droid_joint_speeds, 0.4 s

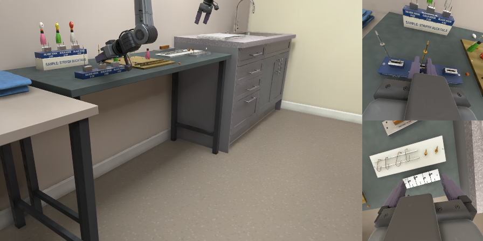R joints 35 92 -99 119 -6 -27 93, 256 -451 1043, 34 0 -94, 0 -100 0, 94. L joints -18 40 -76 43 74 8 87, 168 486 894, 90 4 -42, 5 -100 0, 18. Torso joints 720. Base. Camera -908 1319 1099, 56 -75 -35, -80 -60 3

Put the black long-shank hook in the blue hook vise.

[0.00, 0.00, 0.00, 0.00, 0.00, 0.00, 0.00, 0.00, -0.32, 0.22, 0.33, 0.56, -0.14, 0.07, -0.36, 0.39, 0.000, 0.000, 0.000, 0.000]
